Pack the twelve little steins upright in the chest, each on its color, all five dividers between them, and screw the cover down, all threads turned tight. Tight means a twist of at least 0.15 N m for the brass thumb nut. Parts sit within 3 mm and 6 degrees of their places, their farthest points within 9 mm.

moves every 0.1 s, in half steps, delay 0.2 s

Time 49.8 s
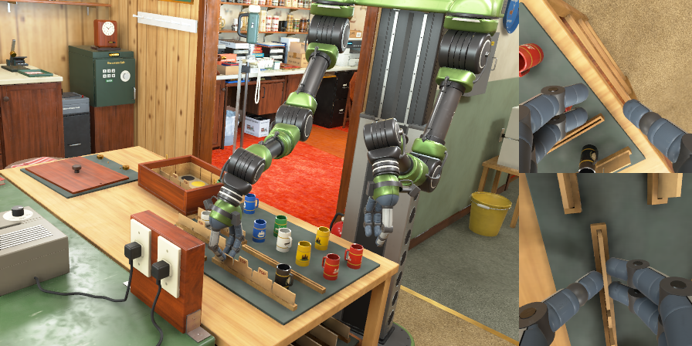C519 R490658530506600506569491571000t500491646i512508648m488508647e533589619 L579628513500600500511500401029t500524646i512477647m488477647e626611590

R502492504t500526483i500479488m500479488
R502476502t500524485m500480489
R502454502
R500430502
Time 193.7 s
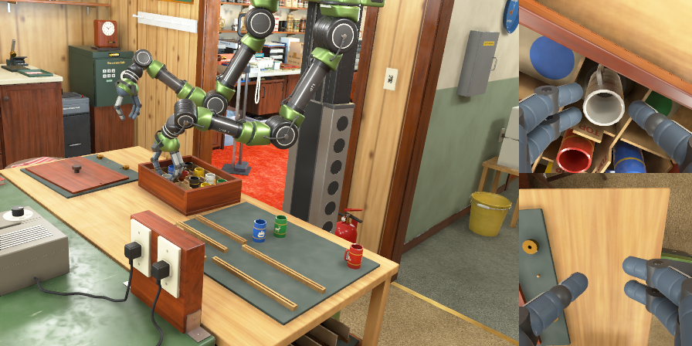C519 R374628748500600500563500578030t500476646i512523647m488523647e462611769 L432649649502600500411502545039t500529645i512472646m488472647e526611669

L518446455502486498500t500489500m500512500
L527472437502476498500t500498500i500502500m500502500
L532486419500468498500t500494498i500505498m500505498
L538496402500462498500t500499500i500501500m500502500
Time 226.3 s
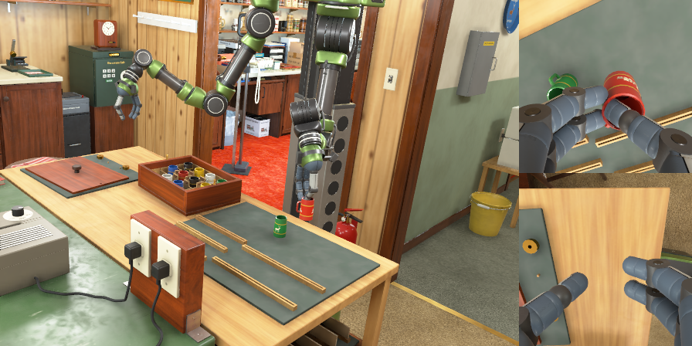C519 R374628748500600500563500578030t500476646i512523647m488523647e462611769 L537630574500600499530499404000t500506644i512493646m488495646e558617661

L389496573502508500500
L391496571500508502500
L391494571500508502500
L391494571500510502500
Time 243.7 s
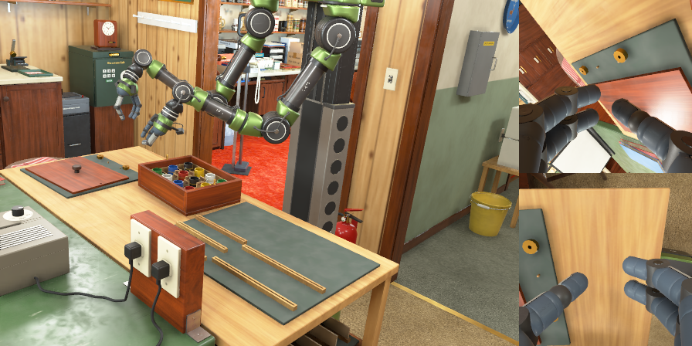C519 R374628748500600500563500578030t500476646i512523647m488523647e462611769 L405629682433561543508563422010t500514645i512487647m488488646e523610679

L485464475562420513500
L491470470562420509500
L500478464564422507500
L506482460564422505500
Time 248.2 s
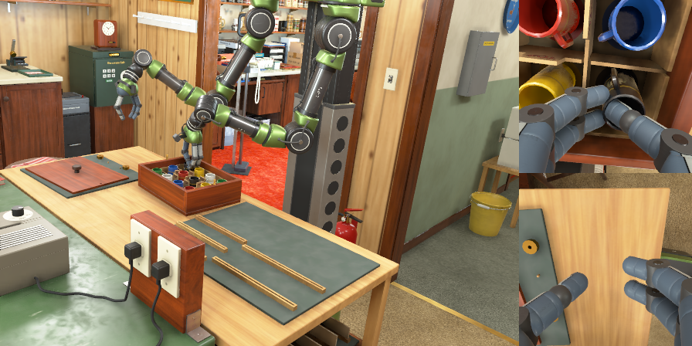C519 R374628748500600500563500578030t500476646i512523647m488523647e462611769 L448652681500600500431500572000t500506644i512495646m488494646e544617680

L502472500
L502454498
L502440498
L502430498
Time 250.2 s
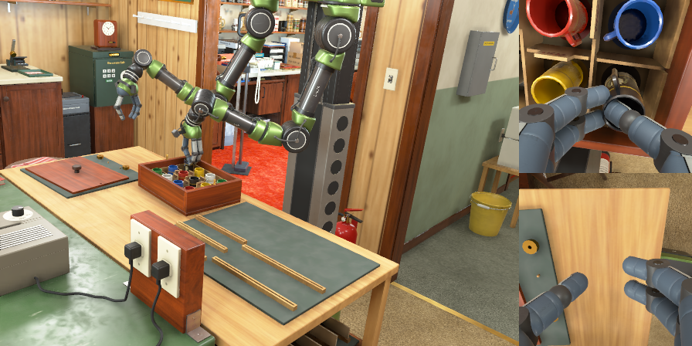C519 R374628748500600500563500578030t500476646i512523647m488523647e462611769 L448650681505600496431506572000t500506644i512495646m488494646e541617680

hold
hold
L504500500t500491496i500508497m500508497
Lt500497499i500503499m500503499
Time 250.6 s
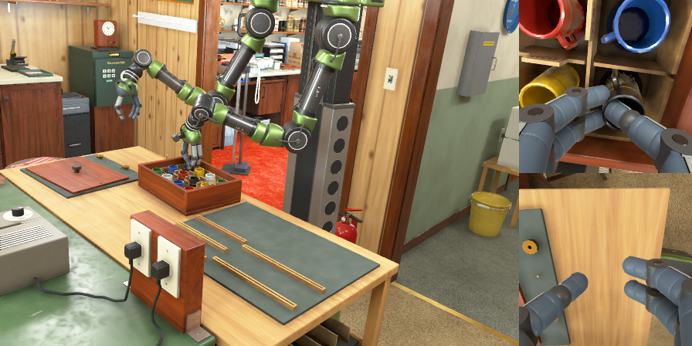C519 R374628748500600500563500578030t500476646i512523647m488523647e462611769 L448652681504600496431506572000t500506644i512495646m488494646e542617680

Lt500501500i500499500m500499500
Lt500502500i500498500m500498500
Lt500503500i500497500m500497500
Li500497500m500497500
L502500498
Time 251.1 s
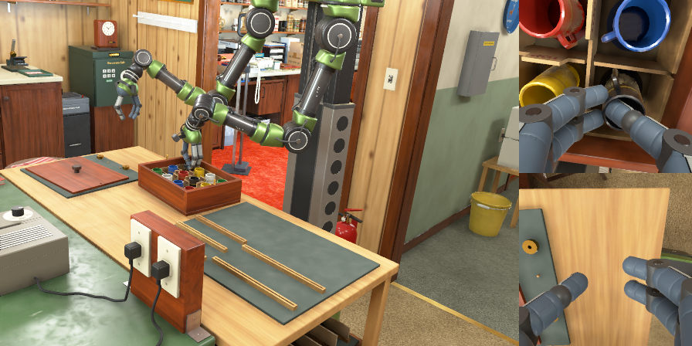C519 R374628748500600500563500578030t500476646i512523647m488523647e462611769 L448652681504600496431506572000t500509645i512493646m488492646e542617680

Lt500502500i500497500
Lm500498500
Lt500502500
Lt500502501
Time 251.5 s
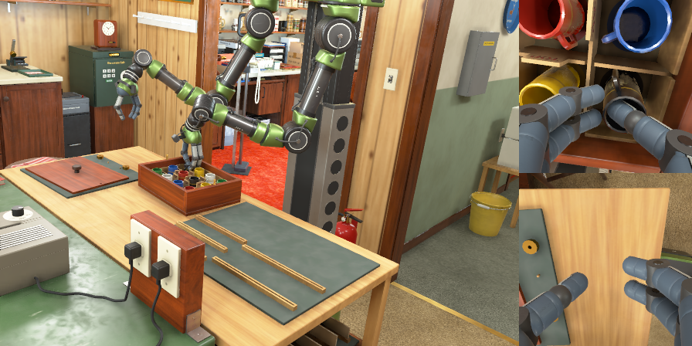C519 R374628748500600500563500578030t500476646i512523647m488523647e462611769 L448653681504600496431506572005t500511645i512489646m488489646e542617680

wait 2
R504494500 L502494500i500499500
R504482500e498482500 L502482500e500484500
R502464500e498464500 L502466500e500466500
R502446500e496450500 L504448500e498452500
R504436500e492446500 L504438500m500500501e496448500
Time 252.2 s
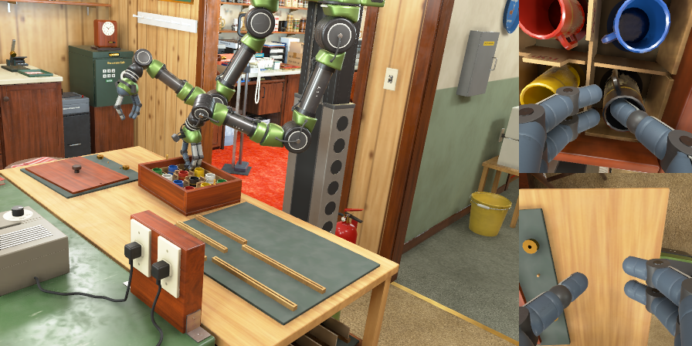C519 R374626748500600500563500578030t500476646i512523647m488523647e462609769 L448651681504600496431506572007t500513646i512488646m488488646e542615680

R504440498e494448500 L504440500e496450500
R504446498e496448500 L502446500e498450500
R502450498e498450500 L502450500e498450500
R502450500e498450500 L502450498e498450500
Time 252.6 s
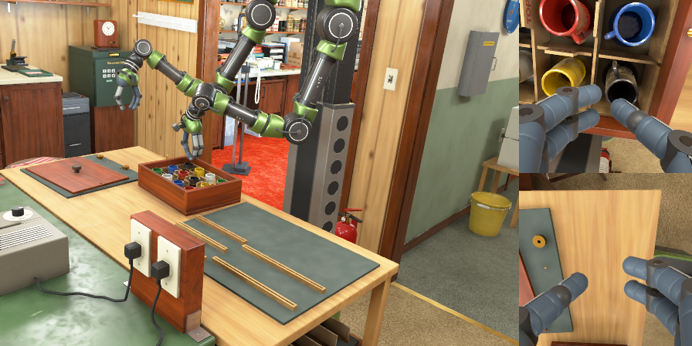C519 R374616748500600500563500578030t500476646i512523647m488523647e461599769 L448640681504600496431506572008t500513646i512488646m488488647e541606680

R502454500e500450500 L502454498e500450500
R504466500e504456500 L504466500e502454500
hold
hold
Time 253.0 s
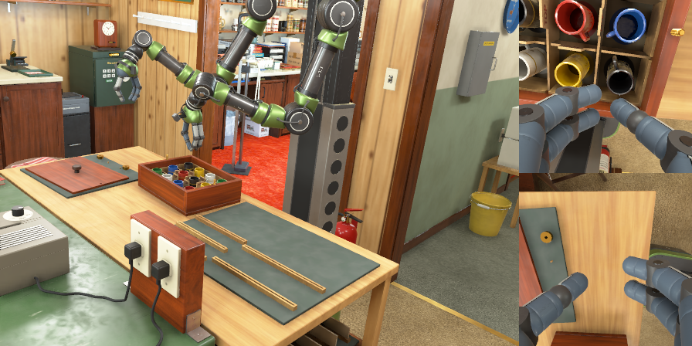C519 R374608748500600500563500578030t500476646i512523647m488523647e462591769 L448632681504600496431506572008t500513646i512488646m488488647e541597680

hold
hold
hold
L502498498
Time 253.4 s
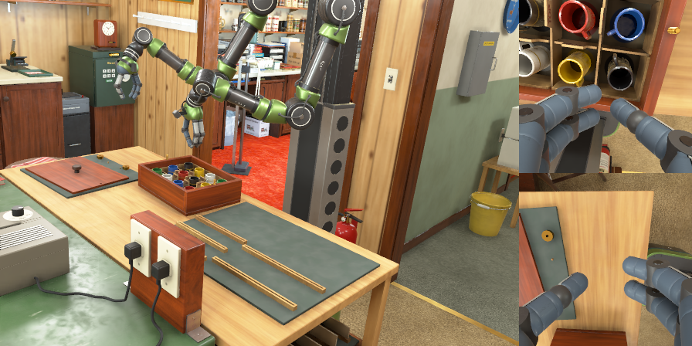C519 R374607748500600500563500578030t500476646i512523647m488523647e462590769 L449631681504600496431506572008t500513646i512488646m488488647e542595680

R502496500502496502500t500494500i500506500m500506500 L506496492500498502500t500507500i500494501m500493500
R494498502506490506500 L513496479500492502500t500511500i500489501m500489500
R482500501511480513500 L522494457500484502500i500490500
R466502501521464523500 L535490427500472502500
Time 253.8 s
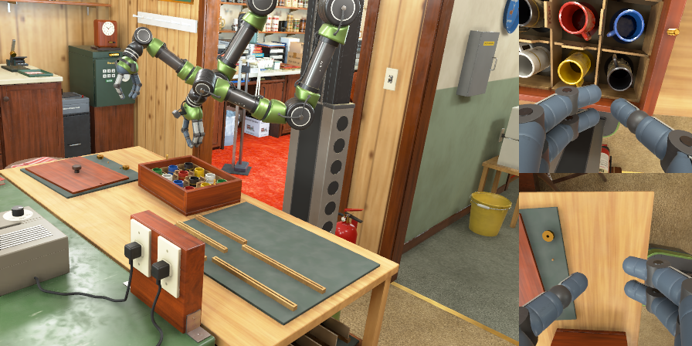C519 R374607748499600501562500578035t500473646i512525647m488526647e462590769 L449631680504600496431505572014t500516646i512485647m488485647e543596680

R450502498530450535500 L544486404500462502500
R434498493540436544500 L553486390500456502500
R427492487546426548500 L553486386500454502500
R423484477548422550500 L555486386500454502500
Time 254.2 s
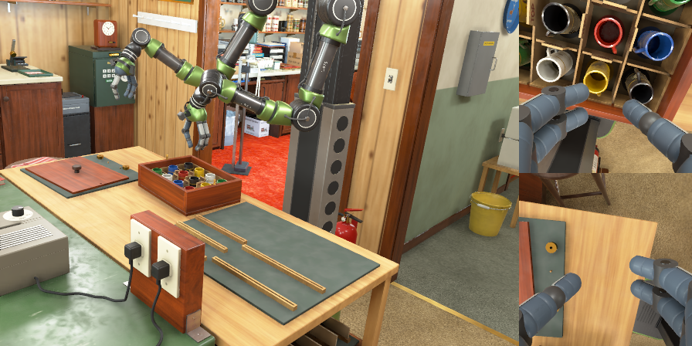C519 R366607748482598513542496591042t500470646i512529647m488529647e461589767 L454629667503600497419504558029t500524646i512477647m488478647e549597678

R423478467548420550500 L553486386500456500500
R428474455550420550500 L555486386500456500500
R434472443550420550500 L553486386498456502500
R443470431550420548500 L553484386498454502500
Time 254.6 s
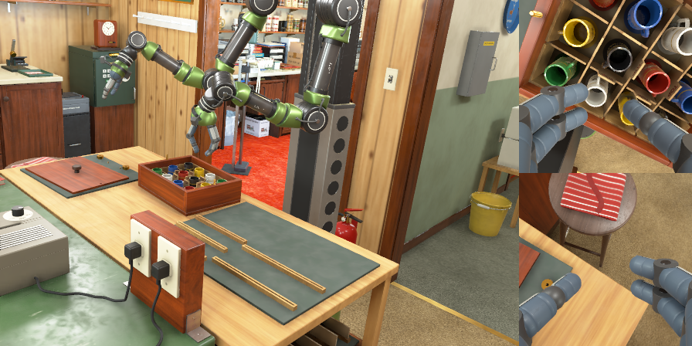C519 R351604744446581522500473596042t500470646i512529647m488529647e459588764 L463627646503600499406503533029t500524646i512477647m488477647e553597676

R451468424550418546500 L555486386498454502500
R460468414550418546500 L555486386500454502500
R470470407550418544500 L553486386500456502500
R482474399550418544500 L553484386500456502500
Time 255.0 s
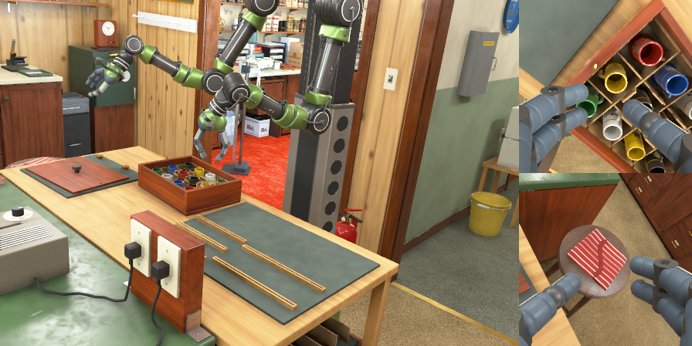C519 R339599732417555509469441574042t500470646i512529647m488529647e459587761 L473624625502600499400502505029t500524646i512477647m488477647e554597673

R493480396550418544500 L553486386498456500500
R505486394550418542500 L553486386498454500500
R517490395552418542500 L553484388498454502500
R527496393552418542500 L553486390498456502500
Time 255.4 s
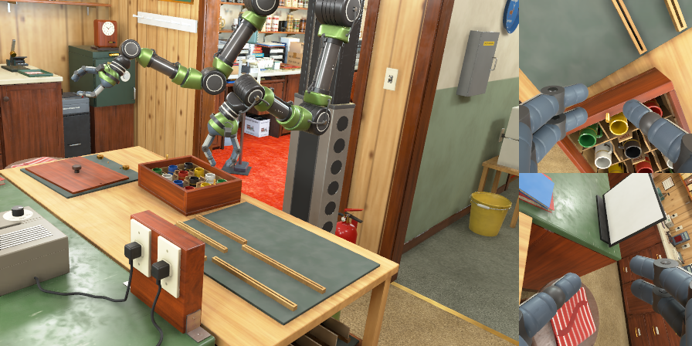C519 R335594713408533477461413532042t500470646i512529647m488529647e458586757 L481622604501600500403501477029t500524646i512477647m488477647e552596667

R537506396552416540500 L548486400500460502500
R546514400552416540500 L540488420500468500500
R554522408554418538500 L526492447498478500500
R560530417554418538500 L513494475
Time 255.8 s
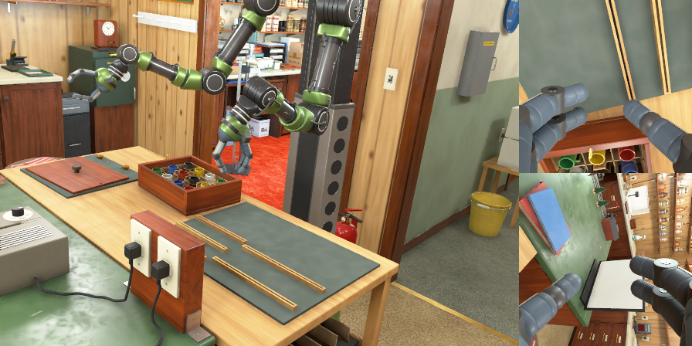C519 R340594693422524442481403485042t500470646i512529647m488529647e457585754 L490620585499600501412500452029t500524646i512477647m488477647e551594660

R563536427554418538500 L506498492498496500500
R567542435554416538500
R568548445554418536500 L502498502
R570552455554418536500
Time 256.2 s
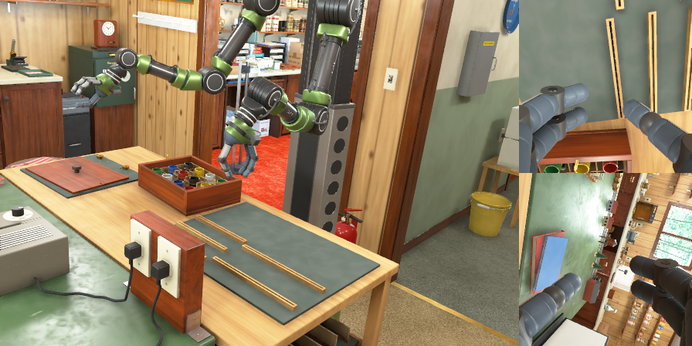C519 R351600677452534419520414453042t500470646i512529647m488529647e457584751 L492619580500600500416500446029t500524646i512477647m488477647e550594658

R568556467556418537500
R563556479556418537500
R558558491556418537500
R554558500557418535500
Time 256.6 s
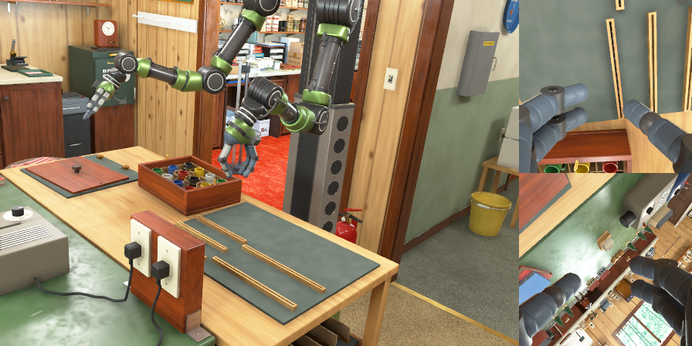C519 R364611668485556418563442449042t500470646i512529647m488529647e457583747 L492619580500600500416500446029t500524646i512477647m488477647e550594658

R546556508557418535500
R537550516559418535500
R527546521559420535500
R519542527559420535500
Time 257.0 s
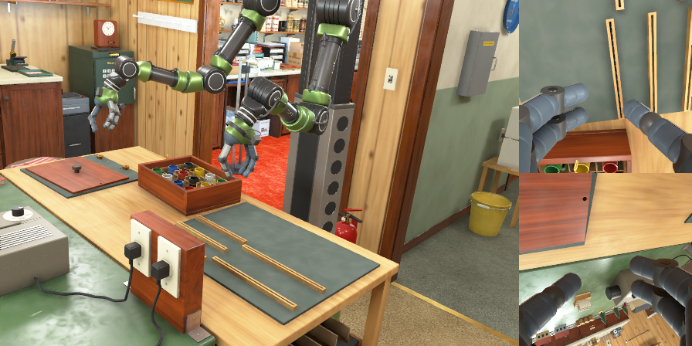C519 R373622669507581441593473474042t500470646i512529647m488529647e458582743 L492619580500600500416500446029t500524646i512477647m488477647e550594658

R511536528557422535500
R505526528553428530500
R499516524545440526500
R495510518533456519500
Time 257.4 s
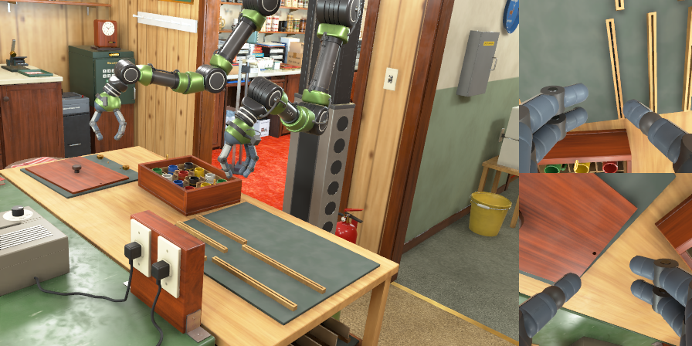C519 R376630674508597479598495517042t500470646i512529647m488529647e458581740 L492619580500600500416500446029t500524646i512477647m488477647e550594658

R495506512519472513500
R498500506
hold
hold
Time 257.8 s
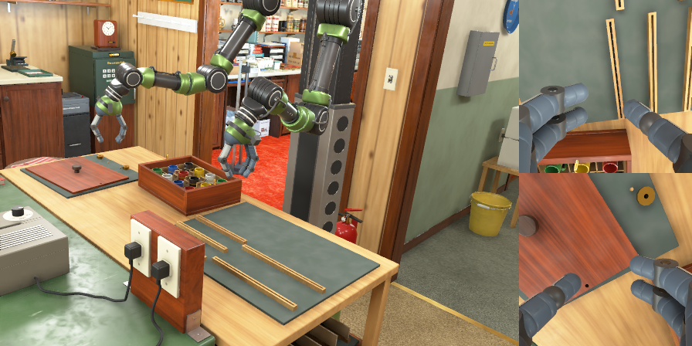C519 R375632677500600499591500542042t500470646i512529647m488529647e459581739 L492619580500600500416500446029t500524646i512477647m488477647e550594658

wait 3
R502498502 L500498504
R504498502
hold
hold
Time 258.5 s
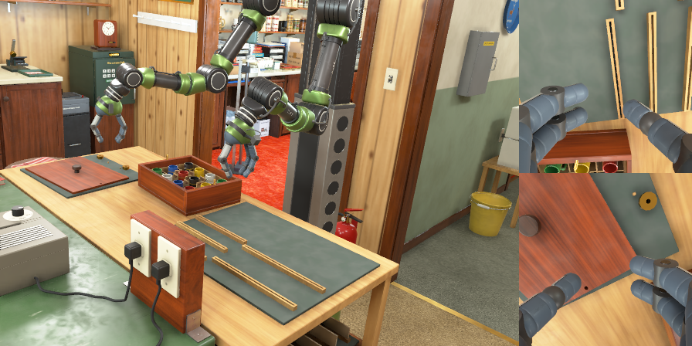C519 R375632677500600499591500542042t500470646i512529647m488529647e459581739 L492619580500600500416500446029t500524646i512477647m488477647e550594658

hold
B500498501
B500492505
B501482511
R498500506500500500500 B503470518
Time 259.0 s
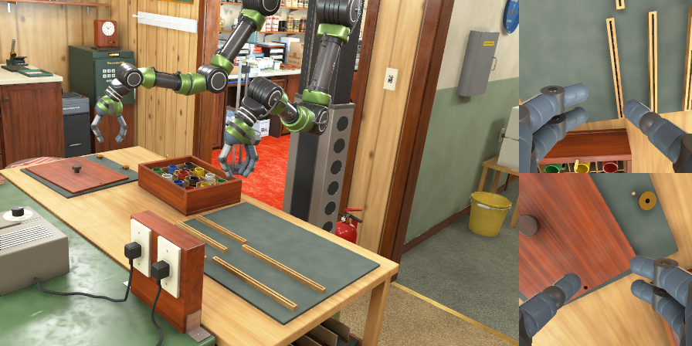C519 R375632676500600500590500543042t500470646i512529647m488529647e459581739 L493619580499600500416500446029t500524646i512477647m488477647e550594659

B504460525
B504452530
B504445534
B505440537
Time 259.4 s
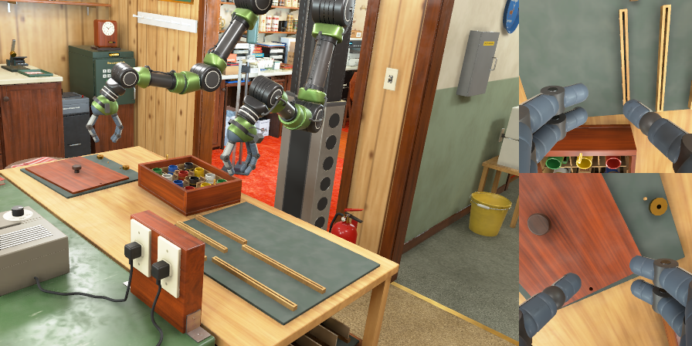C519 R369632677500600500587500549042t500470646i512529647m488529647e448581745 L493619589500600500420500440029t500524646i512477647m488477647e545594672

B506437540
B507436541
B507436541
B506438539
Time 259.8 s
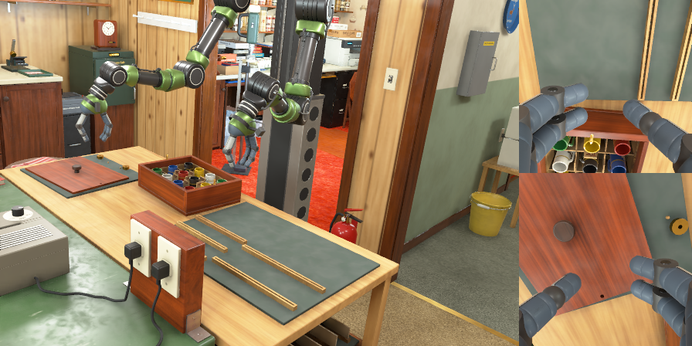C519 R360632676500600500581500559042t500470646i512529647m488529647e430581753 L493619604499600500428499431029t500524646i512477647m488477647e535594692

B505442536
B505448533
B504455528
B503464523
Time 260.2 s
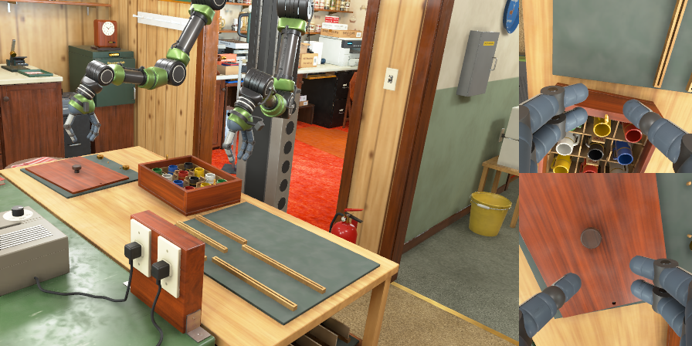C519 R350632675500600500573500568042t500470646i512529647m488529647e412581759 L491619618500600500436500423029t500524646i512477647m488477647e523594710

B502474517
B501485510
hold
hold
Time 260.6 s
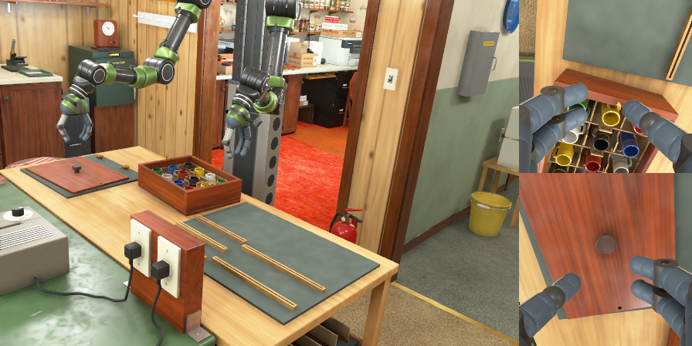C519 R346632674500600500570500572042t500470646i512529647m488529647e403581761 L489619625500600500440500420029t500524646i512477647m488477647e517594718

R506496500
hold
hold
hold
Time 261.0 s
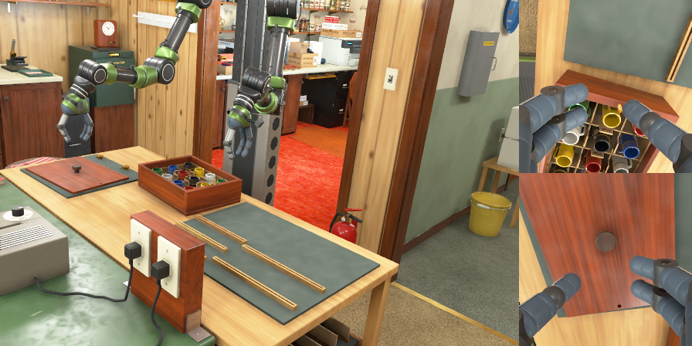C519 R347632673500600500570500572042t500470646i512529647m488529647e403581761 L491619624499600500441499420029t500524646i512477647m488477647e517594718

R496514506 L496496504
R498534506 L498496504500500498500
R496562506
R496582506
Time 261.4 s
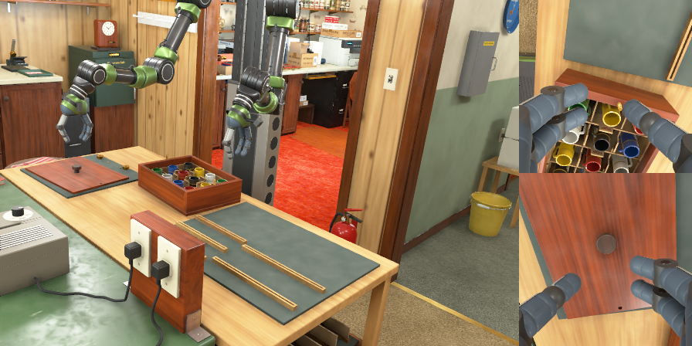C519 R346634674500600500570500572042t500470646i512529647m488529647e403581761 L490619624500600500440500420029t500524646i512477647m488477647e517594718

R496578506
R498560504
R498532504
hold
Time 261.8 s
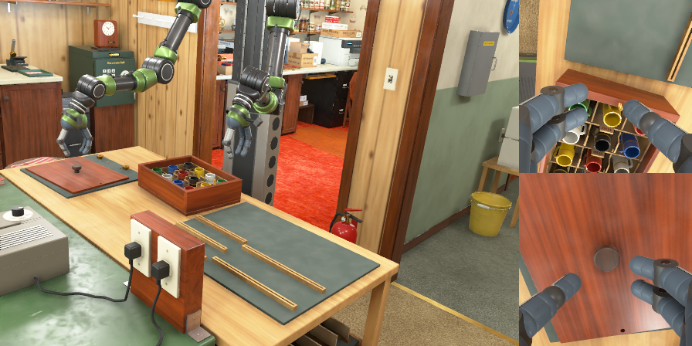C519 R345648674500600500570500572042t500470646i512529647m488529647e402581760 L490619624500600500440500420029t500524646i512477647m488477647e516594718

hold
hold
hold
hold
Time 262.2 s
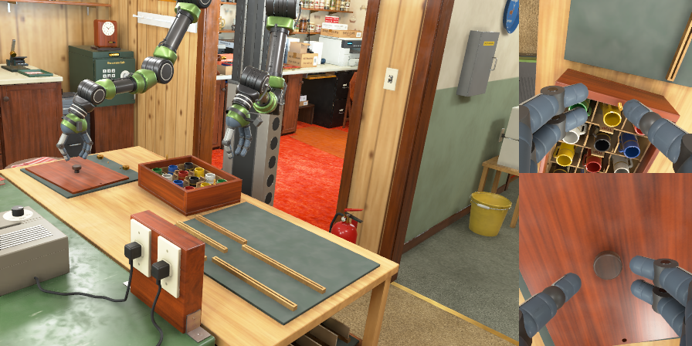C519 R345650674500600500570500572042t500470646i512529647m488529647e402581760 L490619624500600500440500420029t500524646i512477647m488477647e516594718

hold
R500498500
hold
R502498500
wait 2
